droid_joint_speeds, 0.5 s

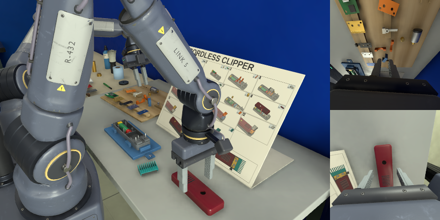R joints -14 18 -31 124 -17 36 88, 348 -298 40, 0 0 -100, -100 2 0, 68. L joints 47 52 65 83 -45 76 -72, 520 243 92, -2 -38 -93, 100 -4 0, 20. Torso joints 533. Base. Camera 17 -665 469, 50 74 -44, 82 -57 -3

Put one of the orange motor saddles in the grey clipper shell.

[0.00, 0.00, 0.00, 0.00, 0.00, 0.00, 0.00, 0.38, 0.03, 0.23, -0.04, -0.18, -0.08, -0.02, -0.18, 0.81, 0.001, 0.000, 0.000, 0.000]
